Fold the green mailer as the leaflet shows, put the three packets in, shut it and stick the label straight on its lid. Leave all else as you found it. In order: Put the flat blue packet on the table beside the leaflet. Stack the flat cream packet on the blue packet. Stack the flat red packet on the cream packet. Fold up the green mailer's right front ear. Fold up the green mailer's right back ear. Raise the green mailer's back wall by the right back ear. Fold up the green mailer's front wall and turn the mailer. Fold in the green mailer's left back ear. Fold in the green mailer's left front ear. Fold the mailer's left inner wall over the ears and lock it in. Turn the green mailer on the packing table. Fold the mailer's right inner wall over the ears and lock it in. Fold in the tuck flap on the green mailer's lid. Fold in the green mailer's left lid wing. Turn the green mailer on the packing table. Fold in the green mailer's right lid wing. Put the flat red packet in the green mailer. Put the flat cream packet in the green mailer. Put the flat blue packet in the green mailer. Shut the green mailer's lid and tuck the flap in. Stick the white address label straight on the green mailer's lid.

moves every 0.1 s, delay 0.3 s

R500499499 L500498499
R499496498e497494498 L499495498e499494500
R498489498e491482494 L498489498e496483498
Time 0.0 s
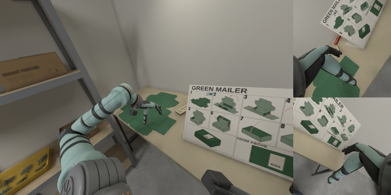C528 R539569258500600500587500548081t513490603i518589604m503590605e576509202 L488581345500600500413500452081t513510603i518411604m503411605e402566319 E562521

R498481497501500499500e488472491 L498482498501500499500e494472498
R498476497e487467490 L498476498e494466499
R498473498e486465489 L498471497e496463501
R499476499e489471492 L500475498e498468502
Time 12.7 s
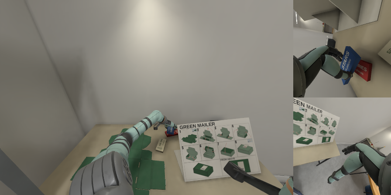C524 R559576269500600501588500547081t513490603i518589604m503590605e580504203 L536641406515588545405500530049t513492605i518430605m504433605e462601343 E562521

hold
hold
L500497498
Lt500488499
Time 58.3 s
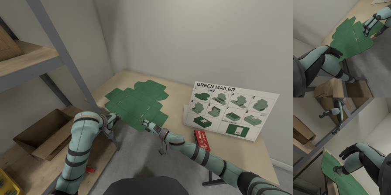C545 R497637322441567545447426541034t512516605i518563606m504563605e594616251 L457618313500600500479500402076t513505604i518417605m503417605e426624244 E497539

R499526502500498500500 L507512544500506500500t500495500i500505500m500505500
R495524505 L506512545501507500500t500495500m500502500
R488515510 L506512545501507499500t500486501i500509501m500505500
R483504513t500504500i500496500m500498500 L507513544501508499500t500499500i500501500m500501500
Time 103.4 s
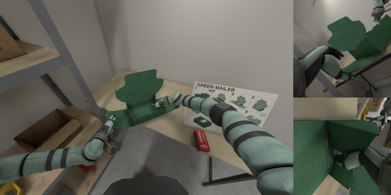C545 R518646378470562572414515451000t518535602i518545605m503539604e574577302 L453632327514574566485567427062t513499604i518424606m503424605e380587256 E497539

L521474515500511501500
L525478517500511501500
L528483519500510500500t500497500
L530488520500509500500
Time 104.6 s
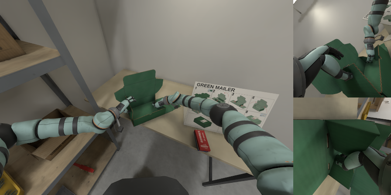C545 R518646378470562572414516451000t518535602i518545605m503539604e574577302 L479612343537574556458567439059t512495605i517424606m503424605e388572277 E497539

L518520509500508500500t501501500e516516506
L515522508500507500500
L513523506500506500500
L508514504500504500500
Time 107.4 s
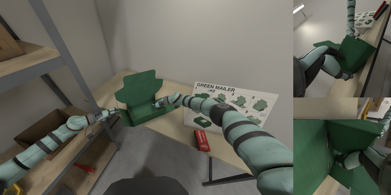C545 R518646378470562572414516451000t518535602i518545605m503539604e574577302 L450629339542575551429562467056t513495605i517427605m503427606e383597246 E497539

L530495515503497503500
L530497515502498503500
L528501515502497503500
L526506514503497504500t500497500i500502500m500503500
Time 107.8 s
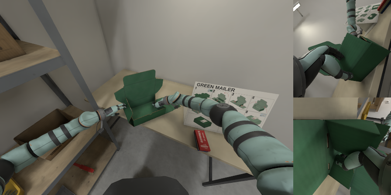C545 R518646378470562572414516451000t518535602i518545605m503539604e574577302 L461626346536574557428561466056t513495605i517427605m503427606e384592257 E497539

L517511511501498509500t500495500i500505500m500505500
L507515507497499514500
L500517506496498517500t500501500i500505500m500505500
L499518506496498517500i500505500m500505500
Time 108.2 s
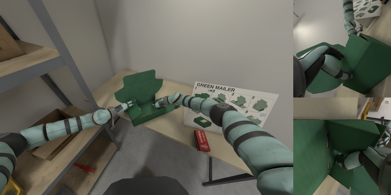C545 R517646378470562572414516451000t518535602i518545605m503539604e574577302 L473628352530574561426558466054t513494605i517428605m503428606e389581274 E497539

L498517506496499517500m500505500e524470526
R501506499504499504500 L498516506496499517500i501500500m500506500e528471525
R501504499501499502500 L498515506496498517500m500506500e531474523
R500501500497499500500 L498514506496498516500t500492500i500504500m500503499e533476520
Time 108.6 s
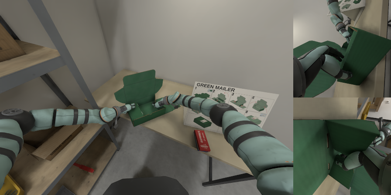C545 R517646378470562572414516451000t518535602i518545605m503539604e574577302 L472635355510581558416537462049t513493605i517430605m504434606e397567287 E497539

R499498500495500498500 L497513504496498516500i500505500m500502499e535478518
R499495500494500497500 L494511502496498516500t500492500i500505500m500502499
R499495499 L494506500498499510500t500494499i500506499m500503499
R499496499500500500500 L495501497t500495499i500506499m500504499
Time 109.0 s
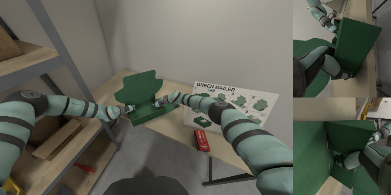C545 R517646377472568568415515450000t518535602i518545605m503539604e572576302 L469642357488583554410514459044t513491605i518432605m503438605e409556295 E497539

Lt500494499i500507499m500505500
Lt500494500i500507500m500505500
Lt501494499i500507499m500505499
Lt501493499i500508499m500506499
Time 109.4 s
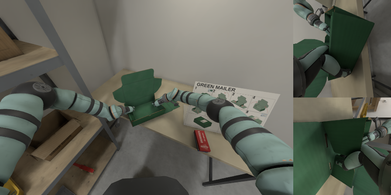C545 R517645377474572565415515449000t518535602i518545605m503539604e569573303 L467644356478583552410502457033t513483604i518436605m503440604e417551298 E497539

L500499499501500497500t501491498i499508498m500507499
L500498499502500494500t501490498i499508499
L499497498504500490500t501489498i500507499m500506499
L499496498506500487500t501488497i500506499m500506499
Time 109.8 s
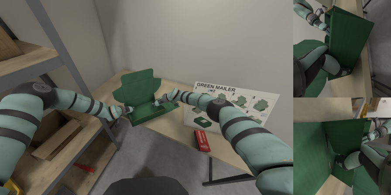C545 R517645377474571565415515449000t518535602i518545605m503539604e570573303 L467645356478583552410503457024t513479604i518442605m503444604e417551299 E497539

L499495499507500486500t501487497i500507499m500506499
L499495499508500486500t501486496i500508498m500508498
L499496499507500486500t502485496i500508498m501509497
L499497499506500488500t502483494i500509497m501511496e486530481
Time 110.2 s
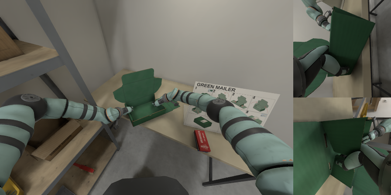C545 R517645377474571565415515449000t518535602i518545605m503539604e570573303 L467644356491582557412520458016t513476603i518447604m503447605e407559294 E497539

L499498498504500493500t503481494i499509497
Lt504481493i499509497m500512495
L501498499t504480493i499509497
R500499498500500500500
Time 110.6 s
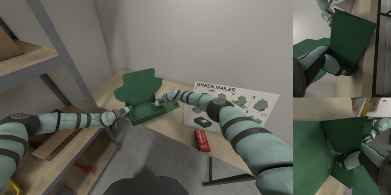C545 R517645377474571565415515449000t518535602i518545605m503539604e570573303 L467643356505577564417539460013t512474603i518450604m504448606e398572285 E497539

Lt505478492i499509497m500512495
Lt505477491m501512494
Lt505476490i500509496
hold
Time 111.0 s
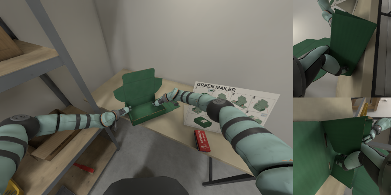C545 R517645377474572565415515449000t518535602i518545605m503539604e570573303 L466643356506576564417540460011t511474603i518452604m503450606e397573284 E497539

L502498499500501502500t505475490i500510496m500512494
L503501499498501508500t505478491i499507497m499511494
L504503499495500513500t504484494i499504498m499509495
L503504499493500515500t502489496i500501499m500507496
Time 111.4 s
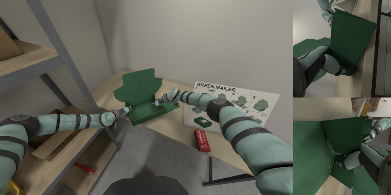C545 R517645377474572565415515449000t518535602i518545605m503539604e570573303 L466643356505577564417539460009t512473603i518453604m505451606e397573284 E497539

L502504500493500516500t501491497i500499500m500506497
L502507500493500517500t501494498i500499501m500505498
L501509500495499515500t501495498i500499501
L500510500497499508500t502496499i500499501m501504499
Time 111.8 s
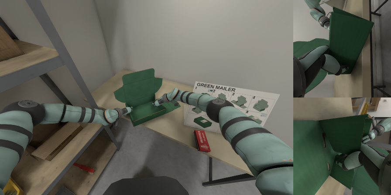C545 R517645378474571565415515450000t518535602i518545605m503539603e570573303 L467644356491581558411520459007t514471603i518452603m503452605e404564292 E497539

L499512500t501496499i500502499m501502499
L497514499m501501500e506509501
L497515499t501495499i500501499m500501500e505512501
Lt501494499i500501500m500502500e501515499
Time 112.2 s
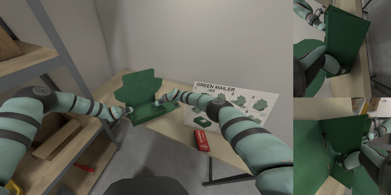C545 R517645378474571565415515450000t518535602i518545605m503539603e569574304 L467646357478582552409503458009t512473603i518451604m503453604e414554299 E497539

hold
hold
Rt501531481i498474485m501492495
L496513500504501502500
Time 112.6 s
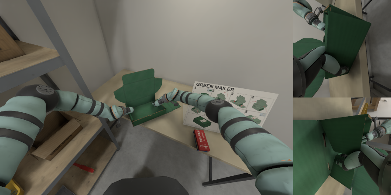C545 R517645378474571565415515450000t518535602i518545605m503539603e568574304 L467647357478584550410502457009t511474603i518453603m504454604e417554300 E497539

hold
hold
Lt503490497i500502499m500503499
Lt504479492i499509496m500507497
Lt506467483i499517491m500511494
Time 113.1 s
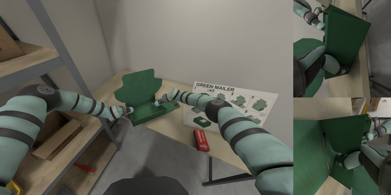C545 R517645378474571565415515450000t518536602i517545605m504539604e568574304 L467647357477584550410501457008t511474604i518453604m504454604e417553300 E497539

Lt506466482i499518491
Lt506465482m501512494
Li499517491
Lt506465481
hold
Lt506468483i499515492m500511494
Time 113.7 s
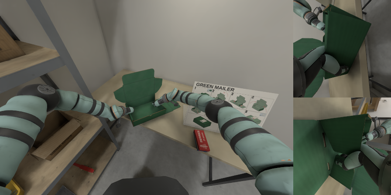C545 R517645378474571565415515450000t518536602i517545605m504539604e568574304 L467647357477584549410501457005t511473603i517456603m501455604e417553300 E497539

L496514500t505474488i499512494m500508495
L496515500t504477491i499509496m501507497
Lt504480492i500507497m503505497
Lt503482494i499506498m502505498
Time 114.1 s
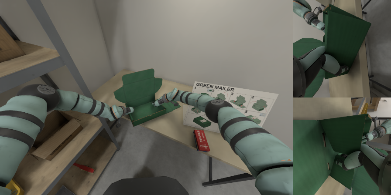C545 R517645378474571565415515450000t518536602i517545605m504539604e568574304 L467647357477584550410501457005t511473603i517456603m501455604e417553300 E497539

Lt503484495i500505498
Lt503485495i499504498m500505498
Lt503486495m500504498
Lt503486496i500503499
L495514500t503488497
L496509500t502490498i500501500m500503499
L496504500t502492498m500502499
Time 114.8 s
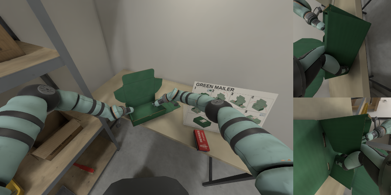C545 R517645378474571565415515450000t518536602i517545605m504539604e568574304 L467647358477584550410501457006t511474604i517455603m503455605e417553300 E497539

L497498500504502501500t502493498i500499500
L498494500t501494498
L498494500
Lt499497499i500499500m500501499
Li500498501m500501500
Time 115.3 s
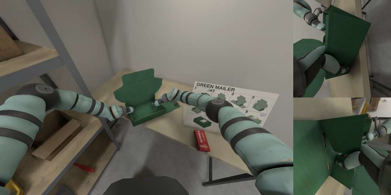C545 R517645378474572565415515450000t518536602i517545605m504539604e569573303 L467646357477583550409501458008t513474604i517454604m503454605e417552299 E497539

hold
hold
hold
L500499498t499496499
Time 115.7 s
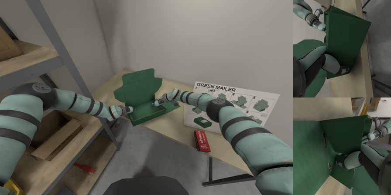C545 R517645377474572565415515449000t518536602i517545606m504539604e570573303 L467645356477582552409501458009t513475604i517452604m503454605e416551298 E497539

hold
Li500501500m500502499
Lt499496499
hold
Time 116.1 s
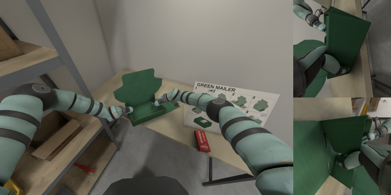C545 R517645377474572565415515449000t518536602i517545606m504539604e570573303 L467645356477582553409501458010t513475604i517451605m503454605e416552298 E497539

hold
R500500498502500501500
R501501498504500502500
R501501497505500503500
R501502497505500502500
hold
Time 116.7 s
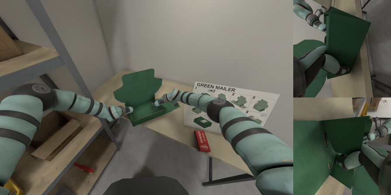C545 R517646377473570566415515450000t518536602i517545606m504539604e570573303 L467645356477582553409501458009t512475604i517452605m503454605e416552298 E497539

Lm501503499
R501502498502500502500t500530481i498474485m501490494
hold
hold
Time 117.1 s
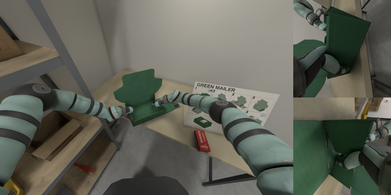C545 R517646377473567569415516450000t518536602i517545606m504539604e573574302 L467645356477582553409501458009t512474604i517452605m503454605e416552299 E497539

R500502499
R498502499503500502500
R497502499504500503500
R496502500
R497502500503499502500
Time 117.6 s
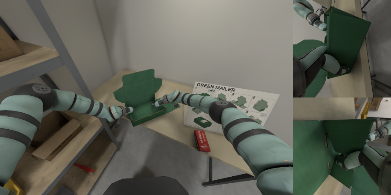C545 R517646377473567569414516451000t518536602i518545606m503539604e572574302 L467645356477582553409502458009t512474604i517452605m504454606e416552299 E497539

hold
L500499500
hold
R499502499502499501500
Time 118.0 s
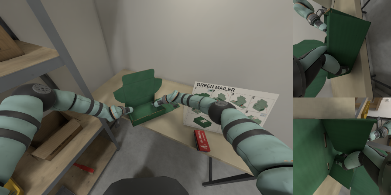C545 R516646378472566570414516451000t519536602i518545606m504539604e572575302 L467645357477582553409502458009t512474604i517452605m504454606e416552299 E497539

R499503499504499499500
R499503500505499498500
R500503500505499497500
R500503500505499497500
R500503500504499499500
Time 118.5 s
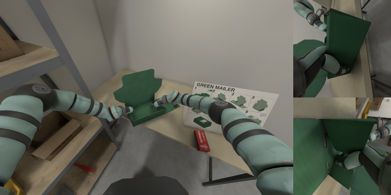C545 R516646378473565571414518452000t519536602i518545606m504539604e572575302 L467645357477582553409502458009t512474604i517452605m504454606e416552299 E497539

hold
hold
L499502499
Rt498530481m501492494 L497506499500499500500i500501500m500504498
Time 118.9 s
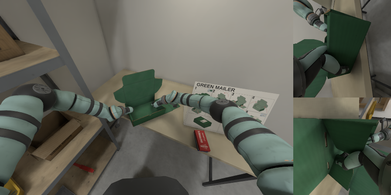C545 R516646378477564573416524452000t519536602i518545606m504538604e573573303 L467645357477582553409502458009t512474604i517452605m504454606e416552299 E497539

L497508499t500496500
L497511499t500495499i500502499
L497513499t502493499i500503499
L497515499t502492498
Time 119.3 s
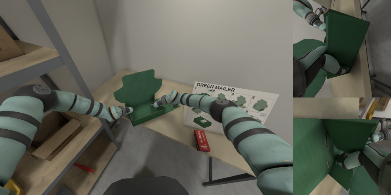C545 R516646378477564573416524452000t519536602i518545606m504538604e572573303 L467646357477582553409502458008t512474604i517452605m504454606e416553299 E497539

Lt503491497i500503499
L496514500t503489497i500503499m500504498
L496514500
hold
